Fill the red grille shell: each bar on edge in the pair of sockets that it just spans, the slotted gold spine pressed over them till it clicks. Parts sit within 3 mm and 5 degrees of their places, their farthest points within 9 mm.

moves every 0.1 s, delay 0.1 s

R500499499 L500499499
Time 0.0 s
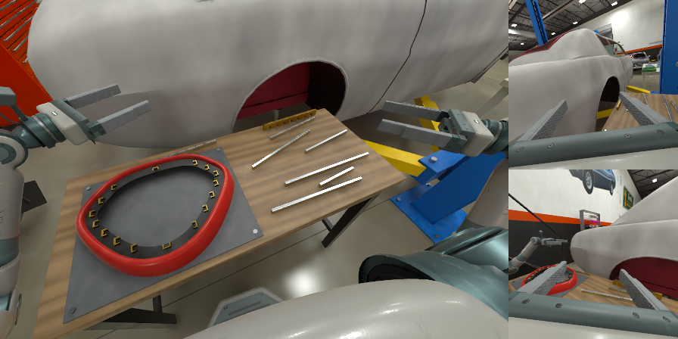C550 R577567351414507551551519584128e622632271 L418566369558507581581501442128e364617253

R500497499 L500497499
R500492499e500493501 L500492499e500493501
R500485498e500486500 L500485498e501486500
R500477498e500478500 L500477498e500478500
R500471498e502473502 L500471498e500473502
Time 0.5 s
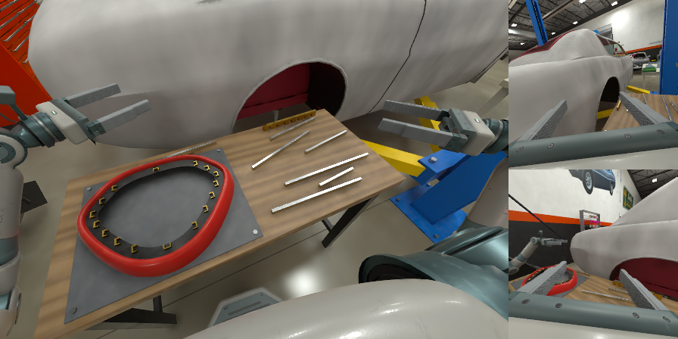C550 R577566351414507551551519584128e622632271 L418566369558507581581501442128e364617253

R499468499e503471503 L500468498e499471503
R499469499e502471503 L499469499e500472503
R499471499e501473501 L499471499e500473501
R500473498e500474501 L499473499e501474501
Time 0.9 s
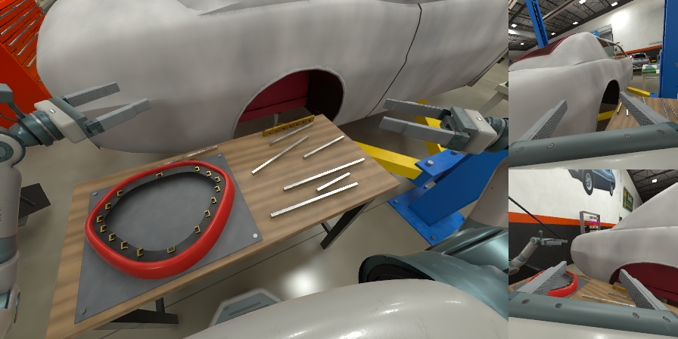C550 R576565351414507551551519584128e623631272 L418564369558507581581501442128e364616253

R500473498e500474501 L500473498e500474501
R500473498e500474501 L500473498e500474501
R500473499e500474501 L500473499e500474501
R500473499e500474500 L500474499e501474500
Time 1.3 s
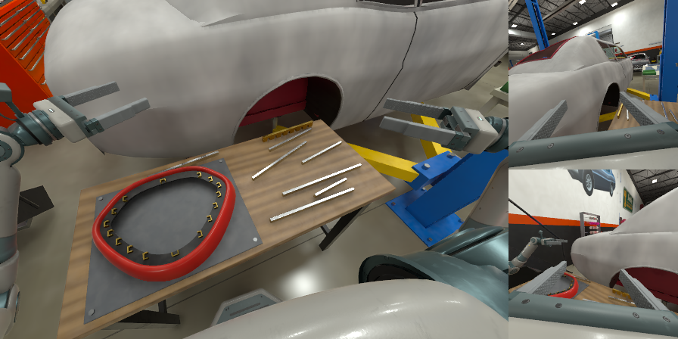C550 R577565351414507551551519584128e623631272 L418564369558507581581501442128e364616253

R500473499e499474500 L500474499e501474500
R500473499e499473500 L500473498e501474500
R499472498e499473501 L500472498e501473501
R499474498e499474500 L499473498e501474500
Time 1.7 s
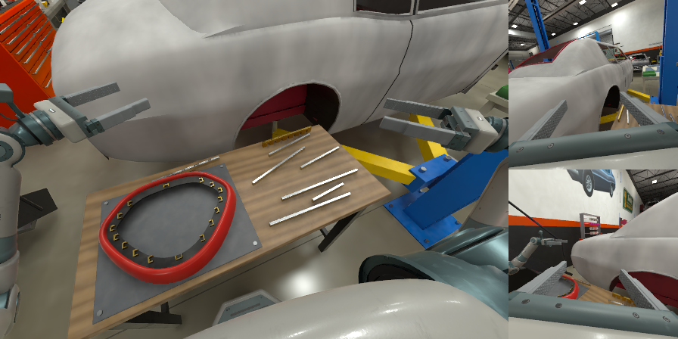C550 R577565351414507551551519584128e623631272 L418565369558507581581501442128e364616253

R499479498e496477498 L500479499e502477498
R500487499e496485497 L500487499e502484498
L500494499
hold
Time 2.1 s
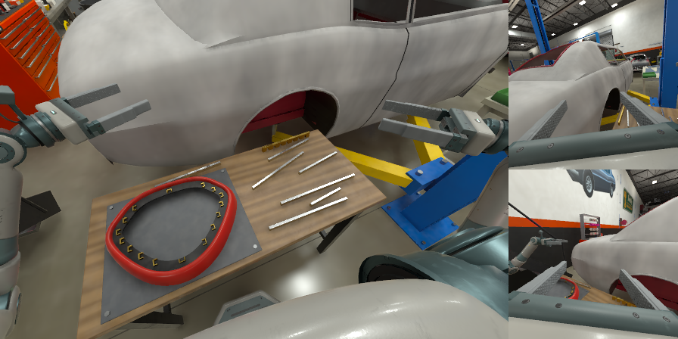C550 R576567351414507551551519584128e622632271 L418566369558507581581501442128e364617253

hold
hold
B500496504
B500486514
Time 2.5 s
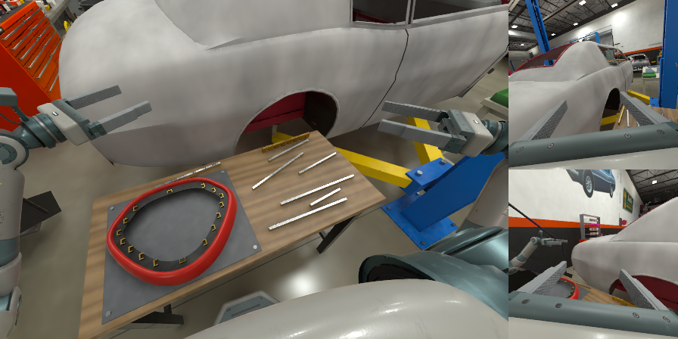C550 R577567351414507551551519584128e622633271 L419566369558507581581501442128e365617253

B501473529
B502459543
B502449553
B503441561
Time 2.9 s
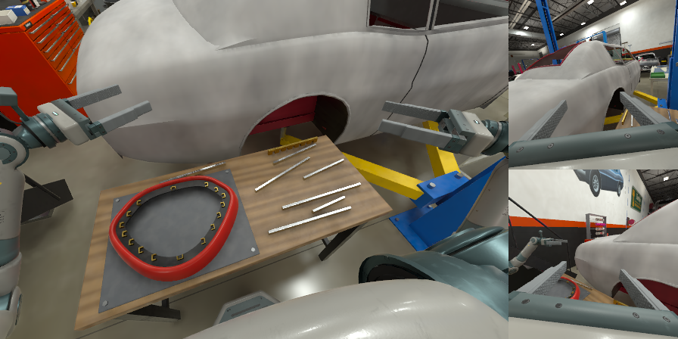C550 R577567351414507551551519584128e623633272 L419566370558507581581501442128e366617253

B503437565
B504437567
B504440564
B503446558
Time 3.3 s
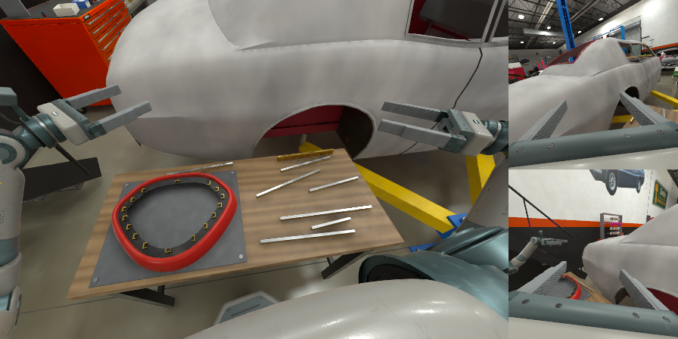C550 R576567351414507551551519584128e621632272 L418566370558507581581501442128e364617253

B502455548
B501467536
B501480522
B500492508
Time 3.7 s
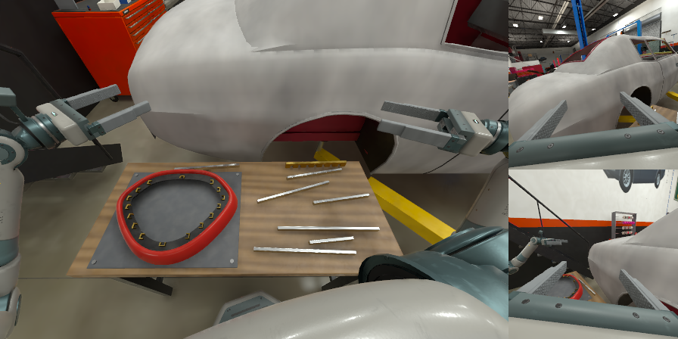C551 R576567351414507551551519584128e620632271 L418566369558507581581501442128e363617252

L496499497
hold
hold
hold
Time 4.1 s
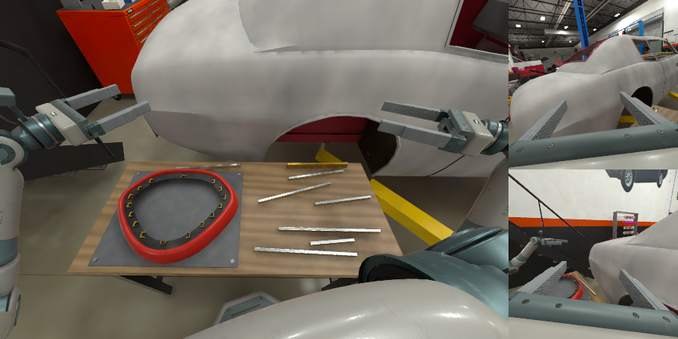C550 R576567351414507551551518584128e622632271 L418566369558507581582501442128e365617252

R493505503 L493492497500499500500
R481511507500499499500 L480484494500497500500
R464519512499498497500 L464473490500493500500
R452525516498496494500 L454466488500491500500
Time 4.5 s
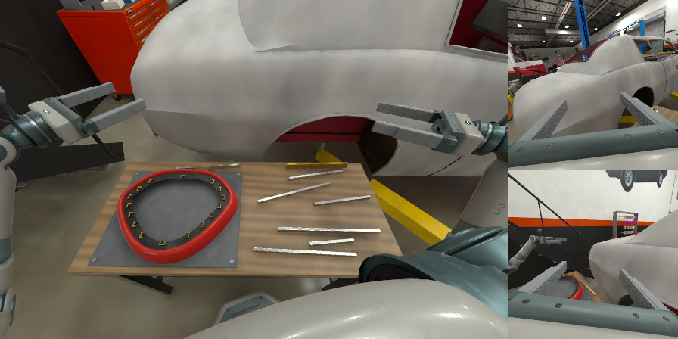C550 R573569353414507550551519584128e620633271 L414563368556507582583501444128e363616252

R445530518498494492500 L450461487500490500500
R443534520497492490500 L451462487500490500500
R442536520497492489500 L460467489500492500500
R442536521497491488500e492496532 L469474491501494500500
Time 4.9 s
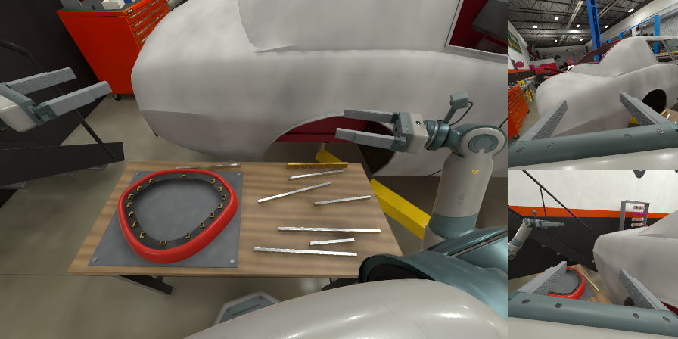C550 R555580359411517543546517587128e617635276 L399551365546508588588501453128e356608248

R442536520497491488500 L482484494
R442536521497491488500
R442536521497491488500 L498497498500499500500
R443536521498492487500
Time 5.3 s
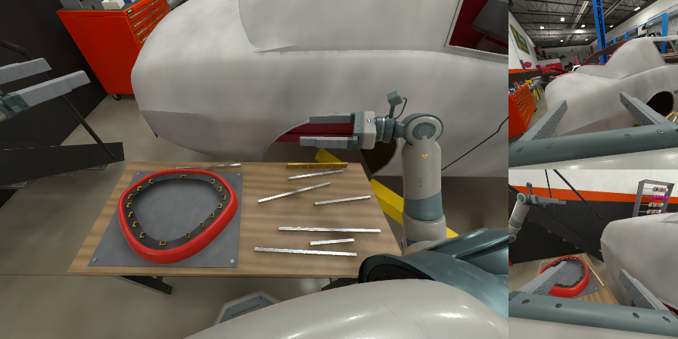C550 R533594368411532532537514592128e613633290 L392546363543507590590501457128e352604246

R443536521498492487500e475495544
R443536520499491487500e469496545
R443536521499491487500e464496545
R443536521499491488460e461495543
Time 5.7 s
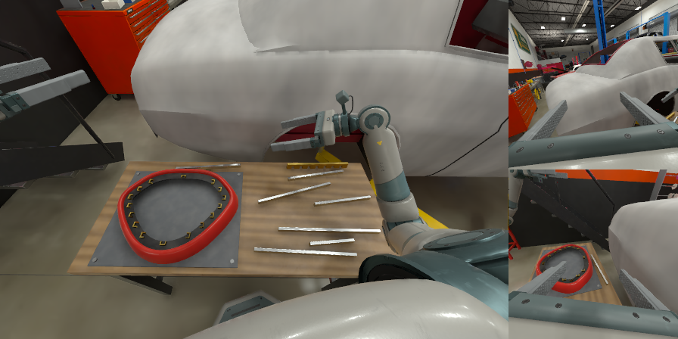C550 R513606375413545522529511595128e604631305 L392546363542507590590501457128e352604246

R444536522499492487460e458494542 L500499499
R444536522500492488460
R444535522500491487460
R444535522501491487460
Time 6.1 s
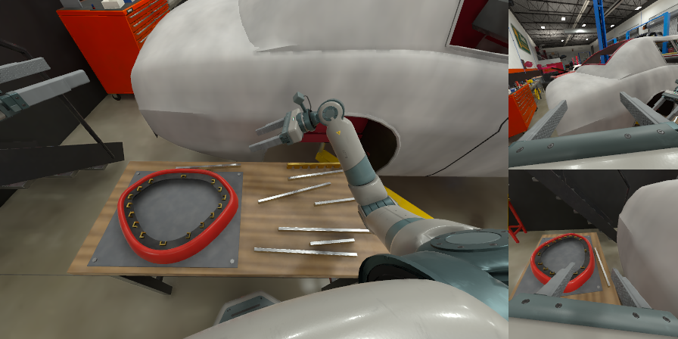C551 R494619382419557512521508597087e590629318 L392546363542507590590501457128e352604246

R444534522501491487460
R444535522501492488460
R445535522501492488500e442485530
R445535522502492488500
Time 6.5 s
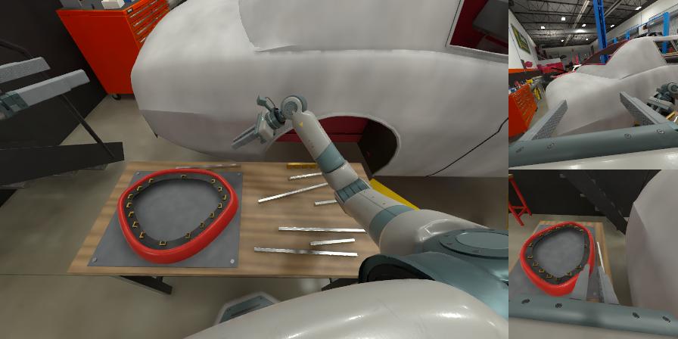C551 R477629389426567505512506599016e578626327 L392546363542507590590501457128e353604246

R446536522502491487500
R447538522502491487500
R450542522503492488500
R453546520503492488500
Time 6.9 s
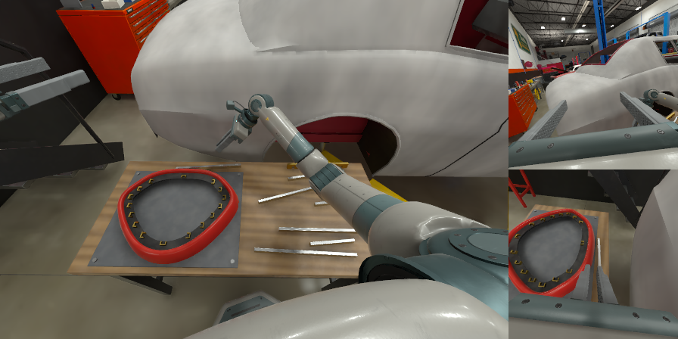C551 R458642396436577499502503600016e558619336 L393546363542507590590501457128e353604245

R460551517503493490500
R466554515503494492500
R478554510502497495500
R487548506e466495496
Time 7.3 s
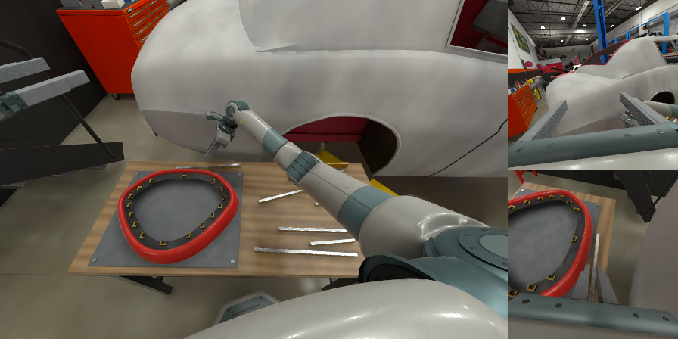C551 R444660402445583495493501600016e539611340 L393546362542507590590501457128e353604245

R496533502501500498500
hold
hold
hold
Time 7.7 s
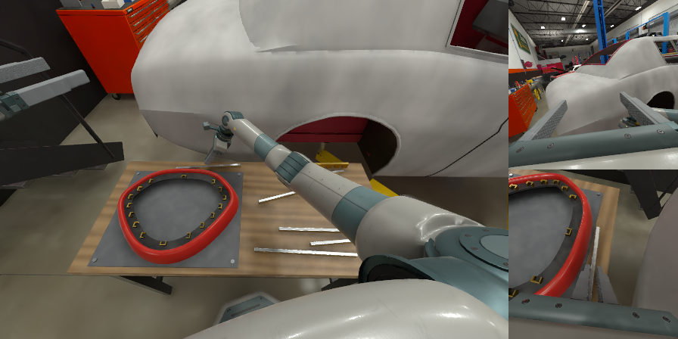C551 R442670403447585496493500600016e531610339 L393546362543507590590501457128e353604245

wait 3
L502498498
R502498498
hold
hold
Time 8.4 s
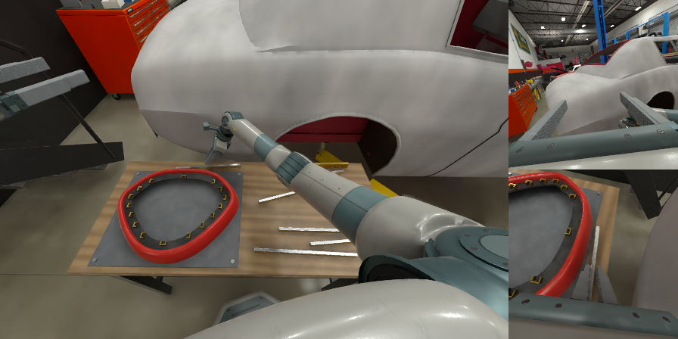C551 R442671403447585496493500600016e532611339 L393546362543507590590501457128e353604245

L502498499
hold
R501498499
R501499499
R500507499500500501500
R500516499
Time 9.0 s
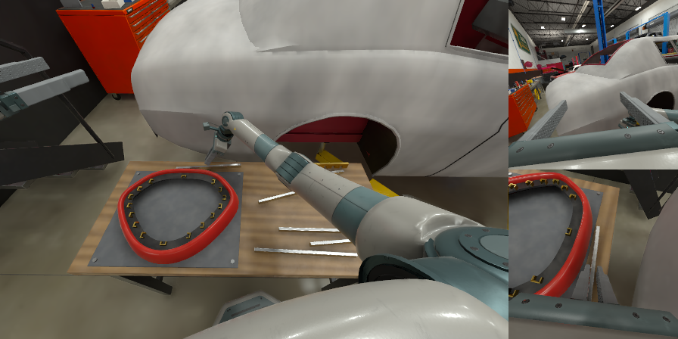C551 R442671403447585496493500600016e531611339 L393546362543507590590501457128e353603245

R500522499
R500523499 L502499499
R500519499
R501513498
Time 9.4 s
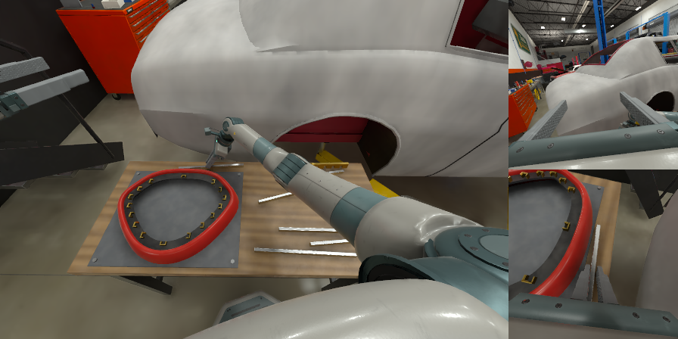C551 R442679403446584496493500600016e529611338 L393546362543507590590501457128e353603245

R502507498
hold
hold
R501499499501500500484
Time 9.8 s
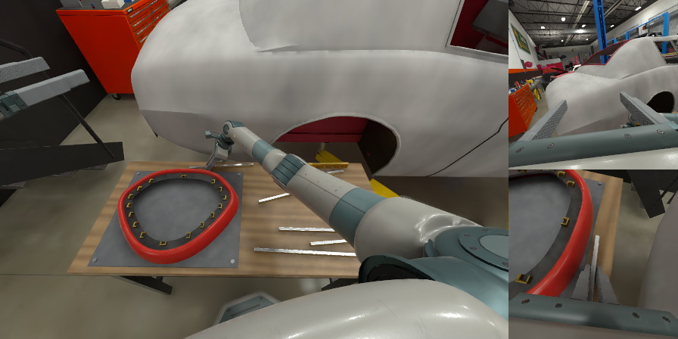C551 R442681403446584496493500600016e528611338 L393546362543507590590501457128e353603245

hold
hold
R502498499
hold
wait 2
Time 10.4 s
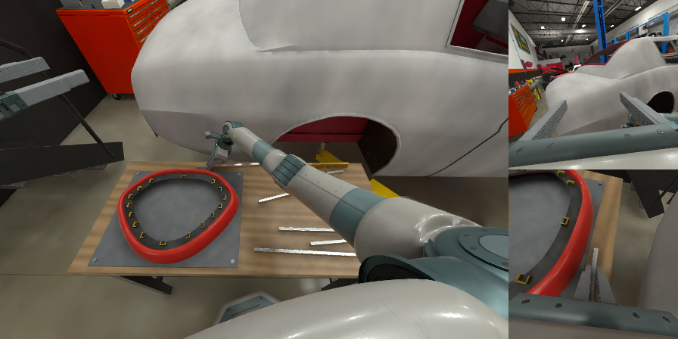C551 R442681403446584497493500600012e529611337 L393546362543507590590501457128e353603245

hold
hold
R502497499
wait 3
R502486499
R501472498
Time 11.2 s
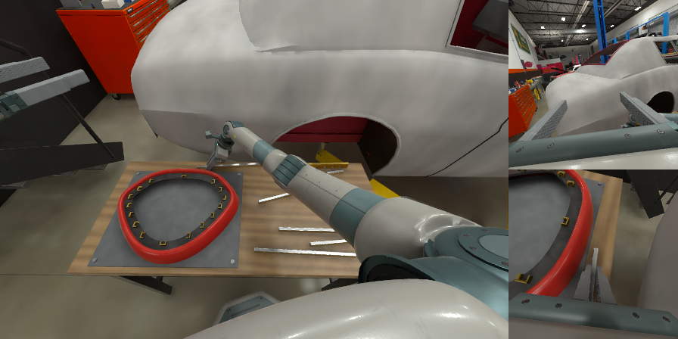C551 R442681403446584497493500600012e529611337 L393546362543507590590501457128e353603245

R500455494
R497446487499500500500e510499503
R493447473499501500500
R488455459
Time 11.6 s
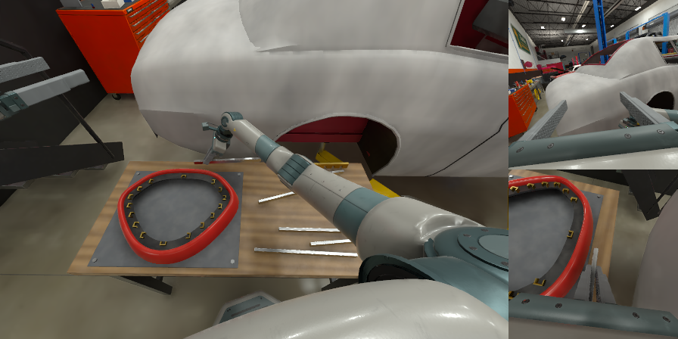C551 R441667401446584497493499600012e533612338 L393546362543507590590501457128e353603245

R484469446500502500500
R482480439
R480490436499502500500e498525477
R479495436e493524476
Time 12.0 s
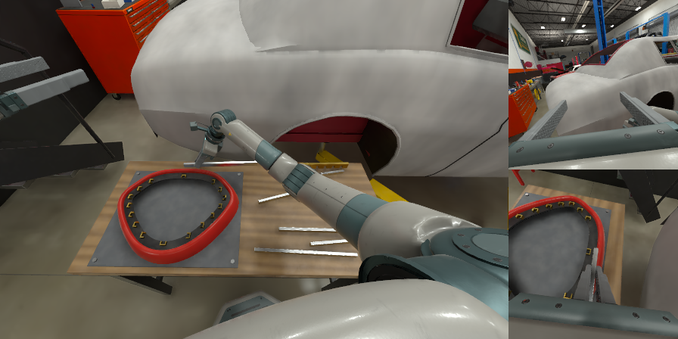C551 R435656381446584499496499600012e537620333 L393546362543507590590501457128e353603245

R479498436499501500500e491524474
R479498436500502500500
R480499435
R480500436500502500500
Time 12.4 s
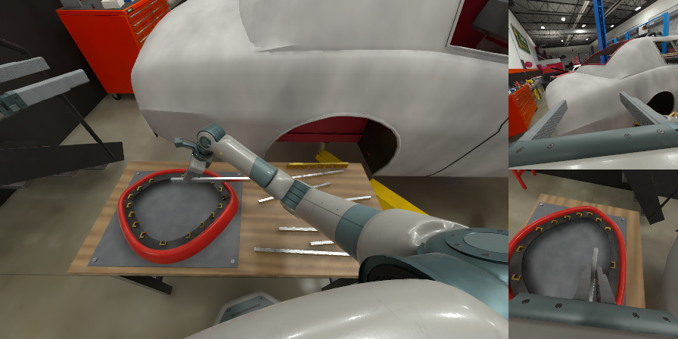C551 R427656360446584500499500600012e535629324 L393546362543507590590501457128e353603245

R480502436
R481505439499501500500e483517471
R485511449499501499500
R488515461
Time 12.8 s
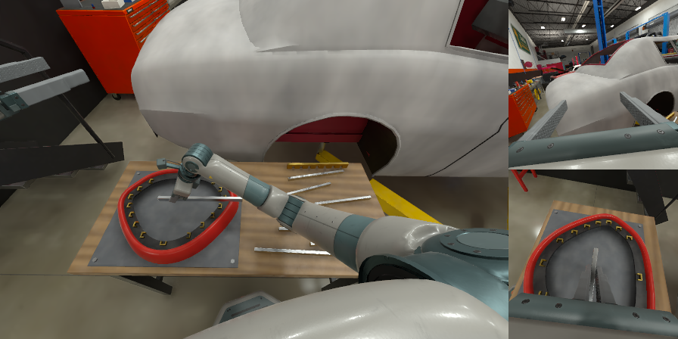C550 R420658340446584500501500600012e531635314 L393546362543507590590501457128e353603246

R494512477
R498506489
hold
hold
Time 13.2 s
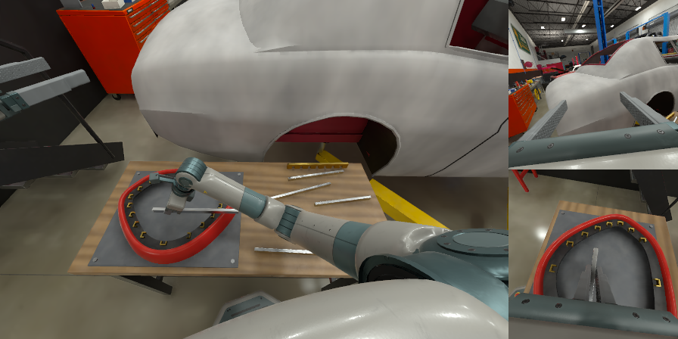C550 R418661334446584500501500600012e530638311 L393546363543507590590501457128e353604246

hold
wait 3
R501499500
hold
hold
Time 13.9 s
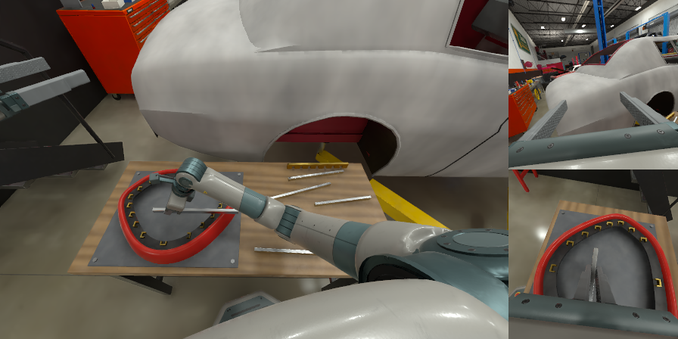C550 R418661334446584500501500600012e530638310 L393546363543507590590501457128e353604246

hold
R492499499
R482499499
R468499499501500499500
R459499499
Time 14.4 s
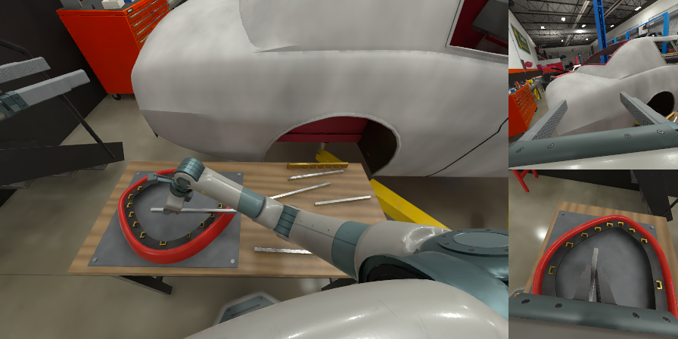C550 R416662334446584500501501600012e528637311 L393546363543507590590501457128e353604246

R454498500e462478508
R455498499e466473516
R462497500e474471521
R472497500e480473520
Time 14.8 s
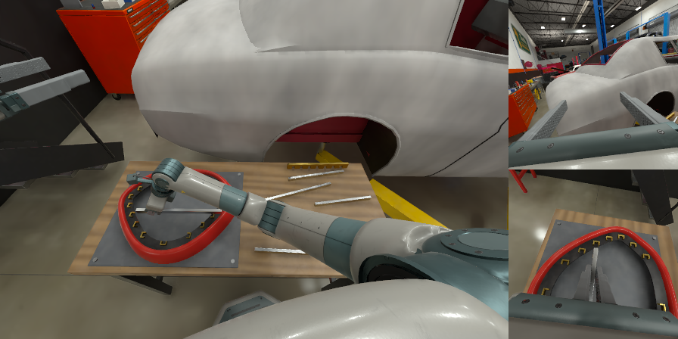C550 R399662334446584501501500600012e514628315 L393546363542507590590501457128e353603246

R485498501e488482513
R494498500e494490507
Re497495503
hold
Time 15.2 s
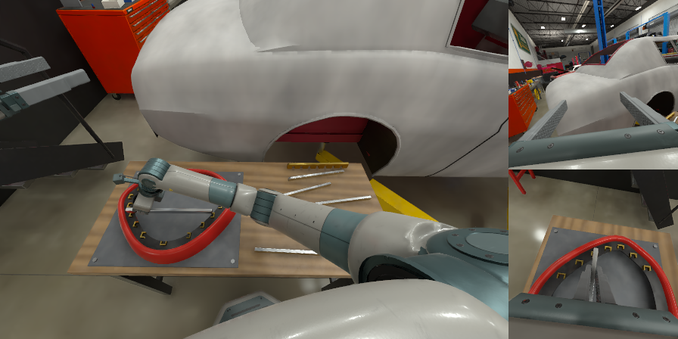C551 R393662334446584501501500600012e511624317 L393546363543507590590501457128e353603246

hold
hold
R502502500
R502506500
R502510499
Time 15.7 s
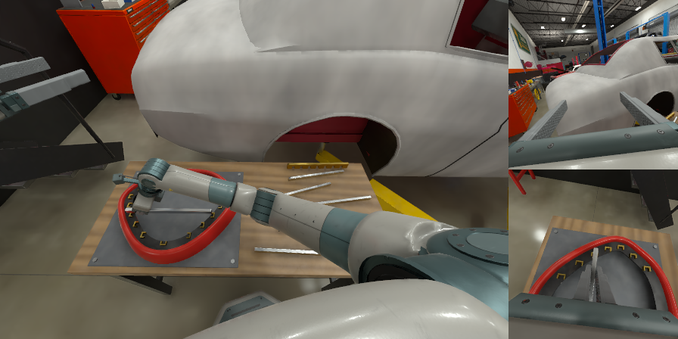C550 R393662334446584501501500600012e511624318 L393546362543507590590501457128e353603246

R502510499
R502509499
R502508500
R502507500
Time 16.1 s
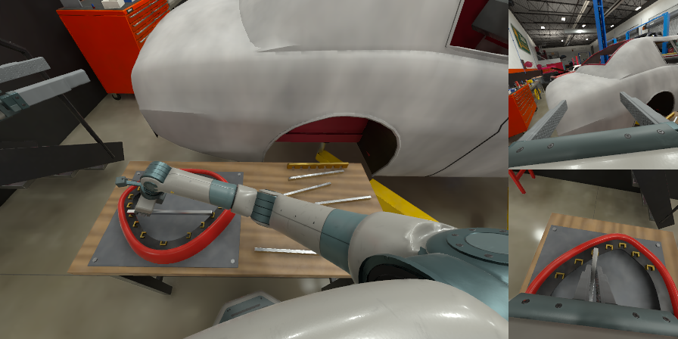C550 R393666334446584501501500600012e512625317 L393546362543507590590501457128e353603246

R502507499
R502505499
R502505499
hold
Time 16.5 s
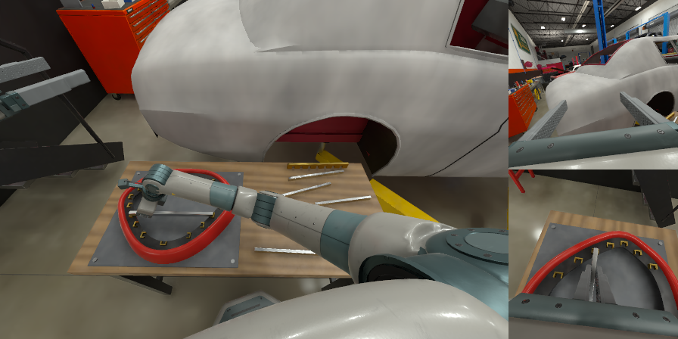C550 R393669334446584501501500600012e512626316 L393546363543507590590501457128e353603246

hold
hold
R501499499500500500516
hold
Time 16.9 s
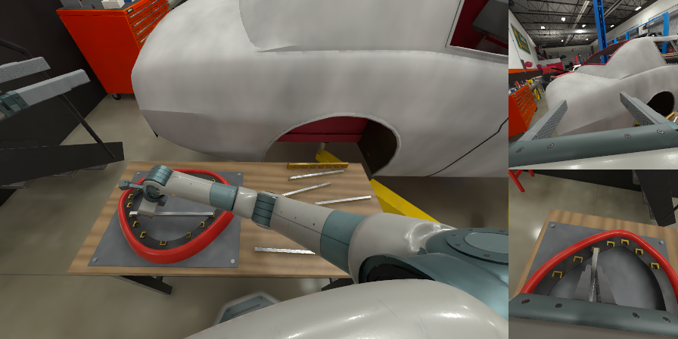C550 R393670335447585501501500600015e512626316 L393546363543507590590501457128e353603246

hold
hold
R502496500
R504484500
R509471501
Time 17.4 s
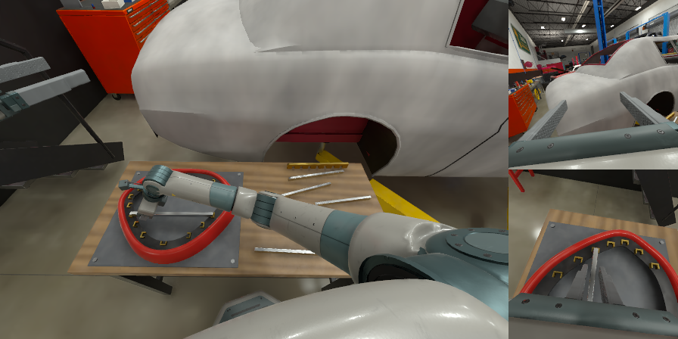C550 R393669335447585501501500600028e512625317 L393546363543507590590501457128e353603246

R526465505
R544468509500499500500e533502517
R559477512499498500500e546507517
R566486512499497500500e553508515
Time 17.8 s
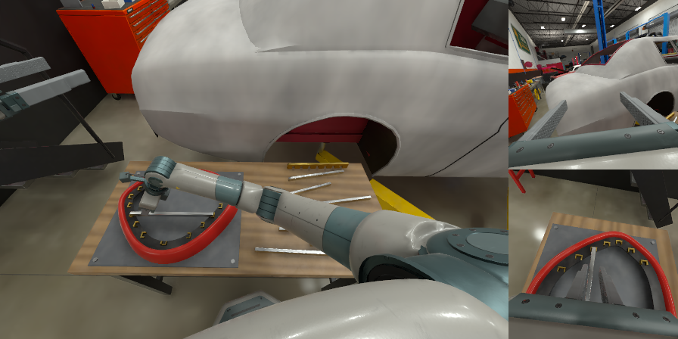C550 R400660336447585501501499600028e518625321 L393546363543507590590501457128e354604246

R569493512499496499500e557507514
R570497513500495499500e559505513
R570500513500495499500e560504511
R570500513500495499500e561501509
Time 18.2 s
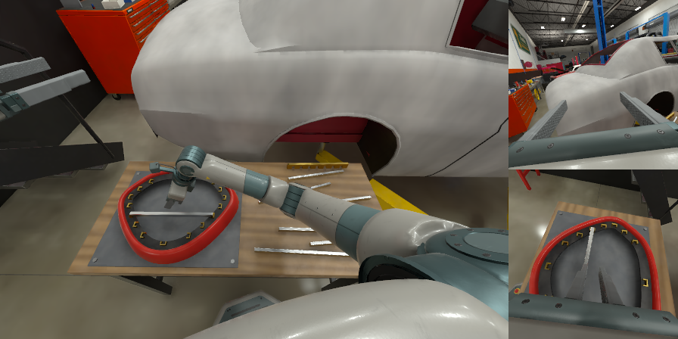C551 R422657340447585498497500600028e536628325 L393546362543507590590501457128e353604246

R570500513500496498500e560499507
R570500513500496498500e560496505
R570500513499496498500e560494503
R570500513499495499516e561491501
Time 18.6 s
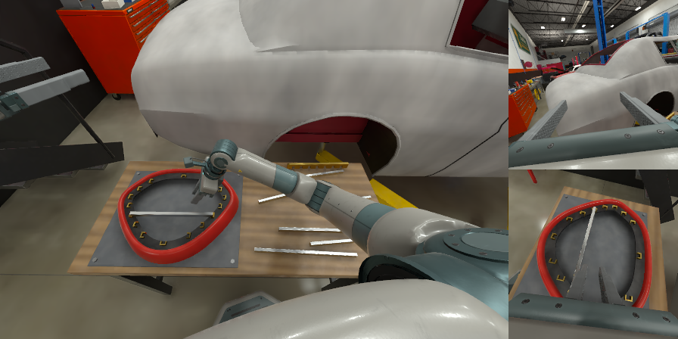C551 R448657346448586496491499600028e563628328 L393546362543507590590501457128e353603246

R570499513499495499500e561489499
R570500513500495499500
R569499513500496499500
R569499514500496499500
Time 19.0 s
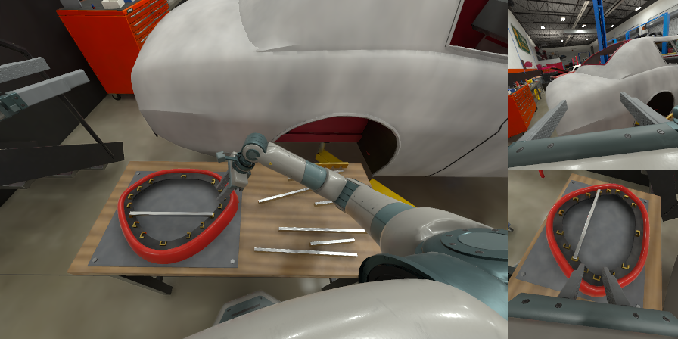C551 R471657351450586493486500599044e584624327 L393546362543507590590501457128e353603245

R569499513500496499500
R569500513500496499500
R569500513500496499500
R569500513500495499500
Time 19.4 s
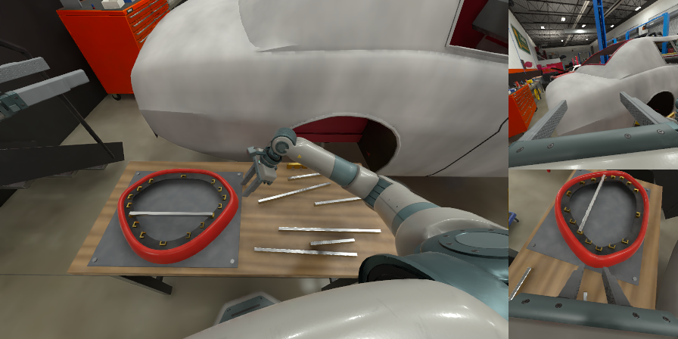C551 R491657355451587491482500598044e599619324 L393546362543507590590501457128e352604245

R569499514500496499500e546477485
R569500513500496498500
R569502513500496498500
R568505513500496499500
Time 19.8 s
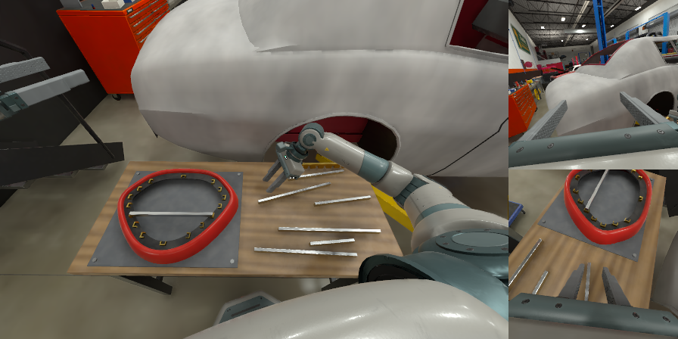C551 R514657360452587489477500597044e616610319 L393546362543507590590501457128e352603246

R566514513500496499500
R560522511
R546531508501498499500
R530534505
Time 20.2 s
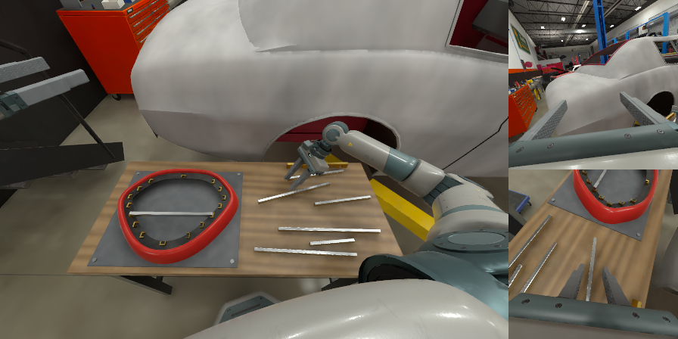C550 R536661365453588487473500596044e628603313 L393546363543507590590501457128e352603246

R515526502
hold
R501504499
hold
